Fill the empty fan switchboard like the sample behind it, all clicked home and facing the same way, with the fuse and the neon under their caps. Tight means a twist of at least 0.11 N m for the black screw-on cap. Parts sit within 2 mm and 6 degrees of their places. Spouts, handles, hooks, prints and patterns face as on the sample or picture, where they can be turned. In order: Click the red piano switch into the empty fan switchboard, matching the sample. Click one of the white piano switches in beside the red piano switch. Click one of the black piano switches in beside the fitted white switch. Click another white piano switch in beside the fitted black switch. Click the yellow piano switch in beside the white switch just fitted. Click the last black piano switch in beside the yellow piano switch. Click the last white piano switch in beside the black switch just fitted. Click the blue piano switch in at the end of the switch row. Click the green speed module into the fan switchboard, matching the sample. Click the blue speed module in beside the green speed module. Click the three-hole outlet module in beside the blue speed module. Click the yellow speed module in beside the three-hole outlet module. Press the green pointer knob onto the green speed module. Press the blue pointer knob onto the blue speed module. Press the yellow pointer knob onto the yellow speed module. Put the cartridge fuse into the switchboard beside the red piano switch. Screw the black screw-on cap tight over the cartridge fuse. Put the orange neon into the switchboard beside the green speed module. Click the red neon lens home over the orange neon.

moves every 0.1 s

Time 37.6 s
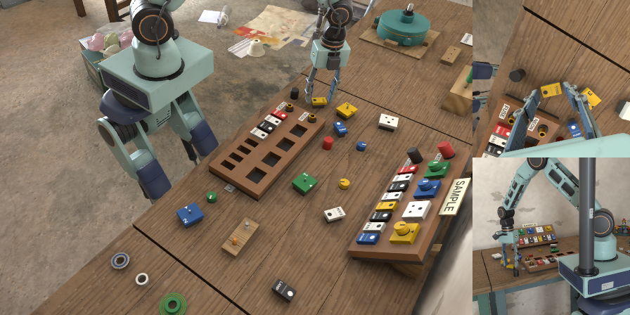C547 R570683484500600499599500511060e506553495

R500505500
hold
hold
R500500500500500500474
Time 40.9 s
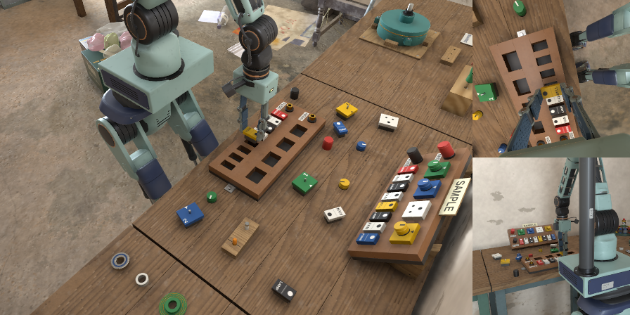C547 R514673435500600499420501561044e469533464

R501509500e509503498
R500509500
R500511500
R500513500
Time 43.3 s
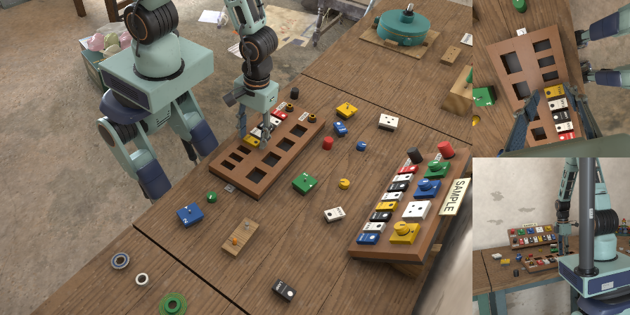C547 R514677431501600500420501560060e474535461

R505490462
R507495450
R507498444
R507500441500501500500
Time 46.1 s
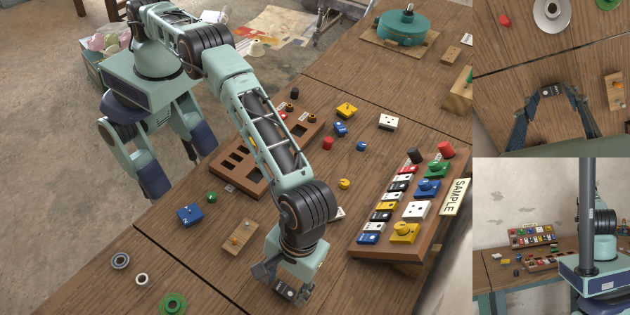C547 R528683328500600499421500561060e487595405

R500503500
hold
hold
R500499500500500500474
hold
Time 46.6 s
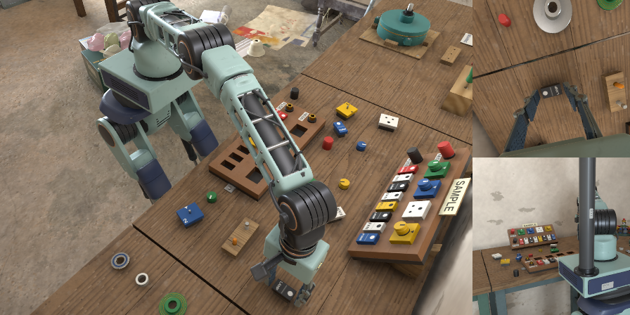C547 R527683328500600499421500561060e487595405

R500500500
hold
hold
hold
hold
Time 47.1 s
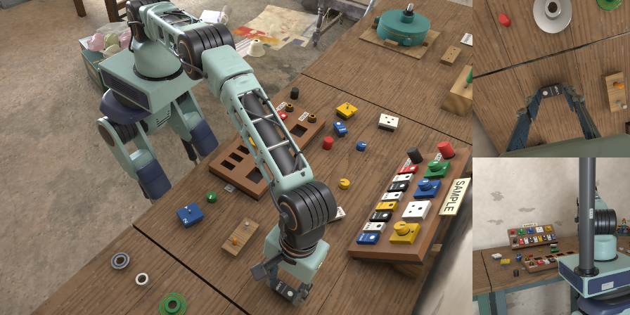C547 R527683328500600499421500561046e487595405

hold
hold
hold
hold
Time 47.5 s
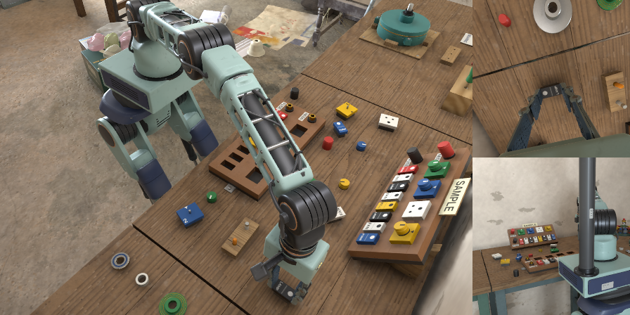C547 R527683328500600499421500561044e487595405

hold
R498495508
R496490519
R494485534e498448521
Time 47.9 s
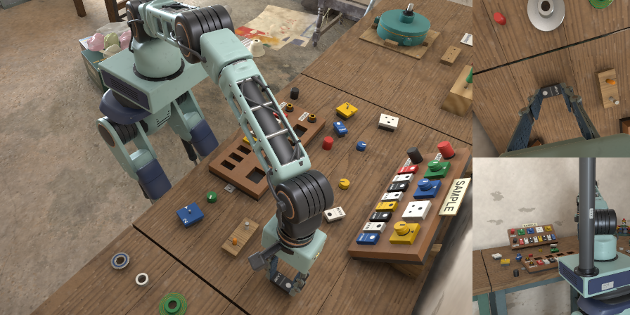C547 R526681334500600499421501561044e486588407

R491485546e496442529
R488486554e493443534
R487487560e491448535
R487489561e490455536
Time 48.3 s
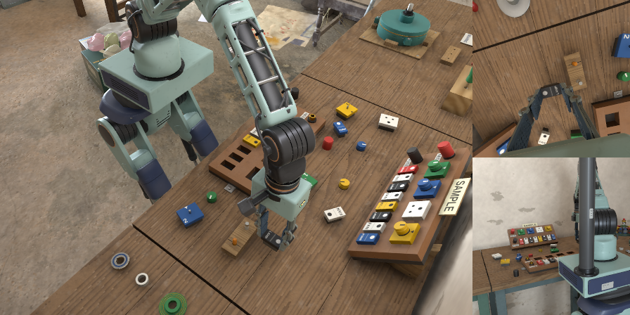C547 R522675357501600498421502561044e484563422

R487491562e490461536
R487494562
R487497562
R487500562
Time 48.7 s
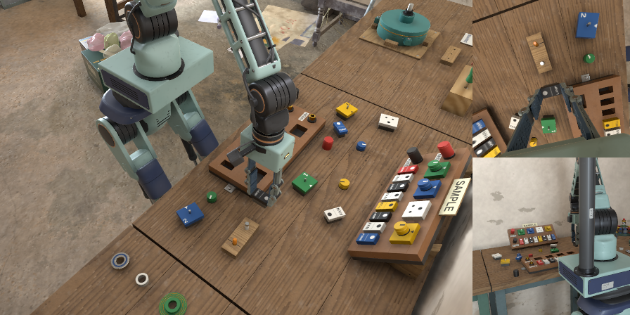C547 R517672384501600498421502561044e479547438

R487501562
R487500561
R487500561
R488500559
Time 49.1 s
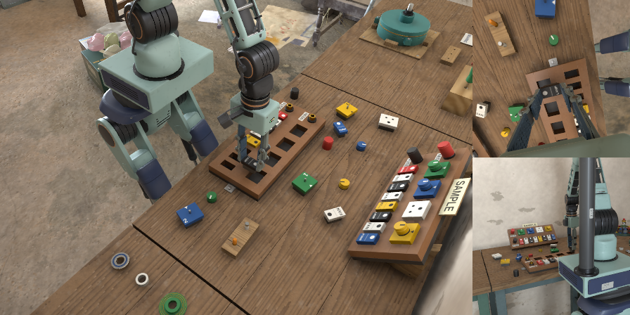C547 R511673410501600498421502561044e473537452

R489500556
R491500544
R494500529
R497501514
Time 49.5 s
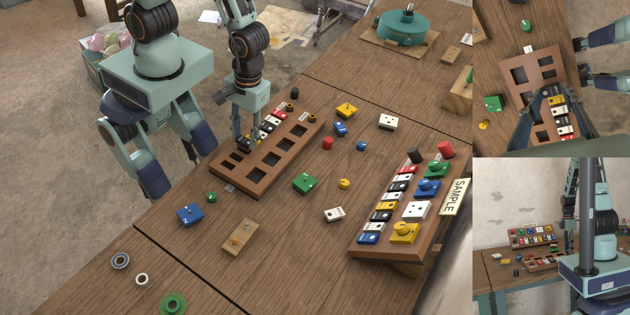C547 R508673427500600499421501561044e468533462

R500501505501499500500
R500500500
hold
hold
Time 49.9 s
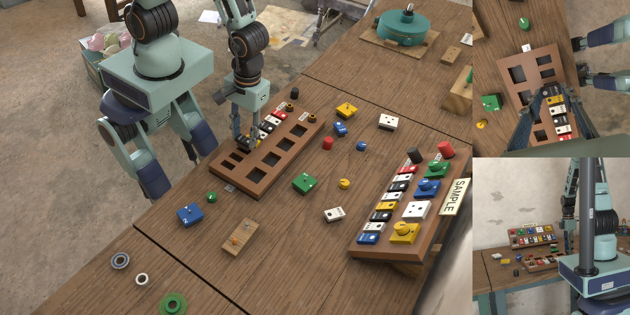C547 R508673427500600499420501561044e467533463

hold
R501503500
R501506500
R500509500
R500509500
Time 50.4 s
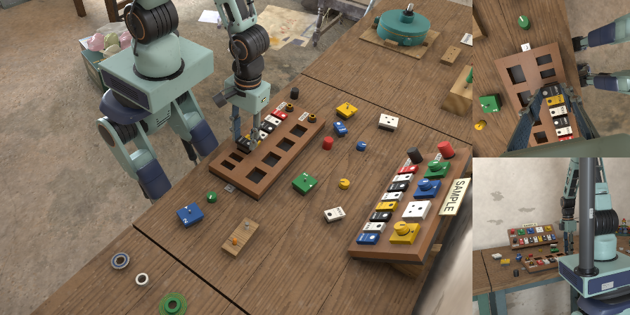C547 R508675427500600499420501561044e469534461

R500510500
R500513501
R500514500
R500516500
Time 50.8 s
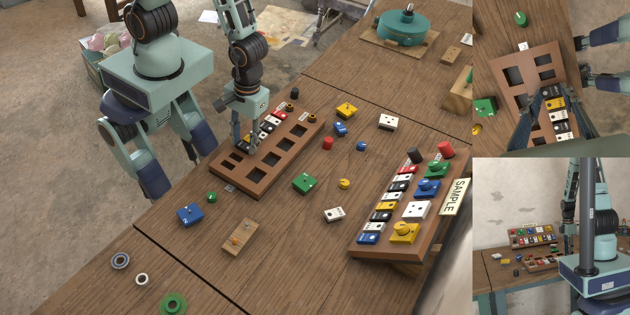C547 R508679428501600499420501561044e472535459

R500515500
R500518500
hold
R500513500
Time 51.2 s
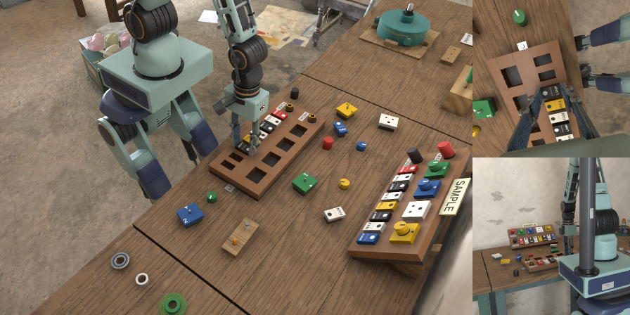C547 R508680428501600499420501561044e473536457

R500506500
R500499500
R500497500
hold
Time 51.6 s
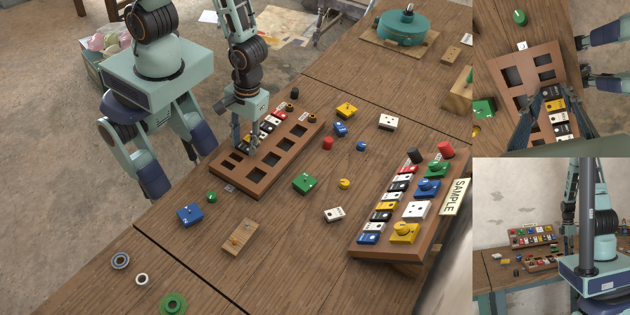C547 R508680428501600499420501561044e472536458

hold
R500497500500500500515
hold
hold
hold
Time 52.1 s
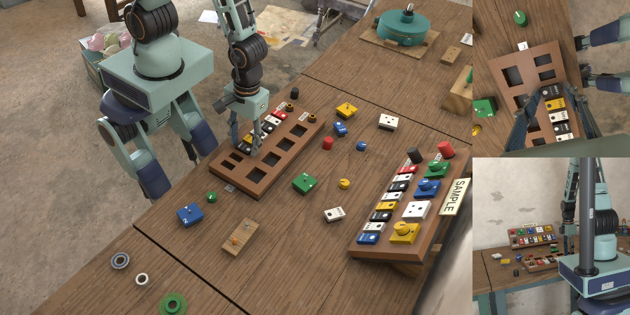C547 R508680428501600499420501561060e472535458

R501499499501501500500
R506492494501507500500
R514485487500516500500
R527485475500530500500
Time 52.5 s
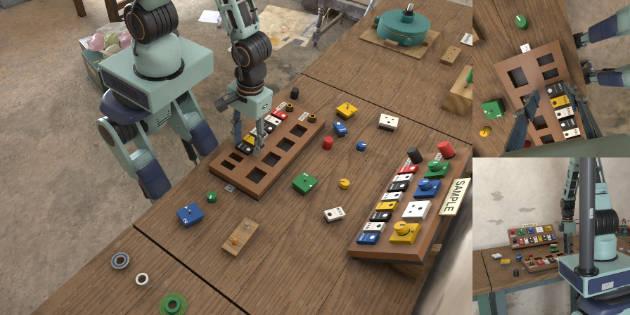C547 R511676425501600500428501569060e472535459

R537489465500543501500
R543495459500549501500e535518489
R545499458500551500500e539522488
R545501458500552499500
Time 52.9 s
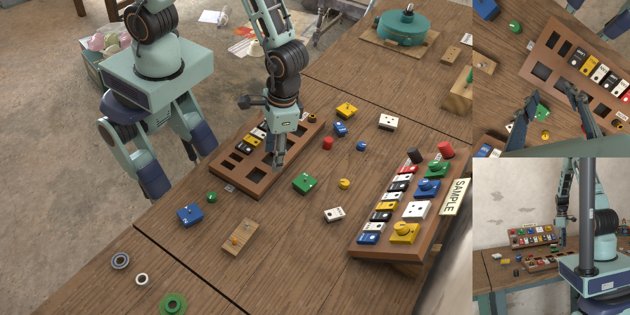C547 R529673408500600500490500599060e485542454

R545501457499552499500
R545500457499552500500
R545500458499552500500
R545503457499551499500
